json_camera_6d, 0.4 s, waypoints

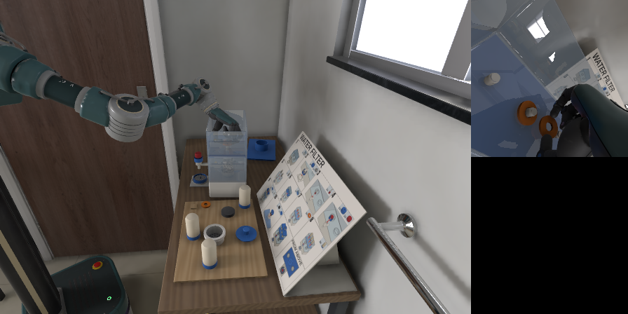R -30 -44 976, -2 99 16, 100 3 -5, 16, tips 17 25 106, 17 68 109, 6 44 65, -10 42 58, -22 41 53. Base. Camera 628, 0 -87 -49
{"arm": {"position": [-0.030, -0.044, 0.976], "rotation": [0.054, -0.163, 0.985, 0.998, 0.032, -0.049], "gripper": 0.016, "thumb": [0.017, 0.025, 0.106], "index": [0.017, 0.068, 0.109], "middle": [0.006, 0.044, 0.065], "ring": [-0.010, 0.042, 0.058], "little": [-0.022, 0.041, 0.053]}, "base": [0.000, 0.000, 0.000]}

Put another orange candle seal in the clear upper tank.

{"arm": {"position": [-0.030, -0.044, 0.954], "rotation": [0.056, -0.174, 0.983, 0.998, 0.028, -0.052], "gripper": 0.013, "thumb": [0.017, 0.026, 0.105], "index": [0.018, 0.064, 0.107], "middle": [0.006, 0.044, 0.067], "ring": [-0.010, 0.042, 0.060], "little": [-0.021, 0.040, 0.055]}, "base": [0.000, 0.000, -0.001]}
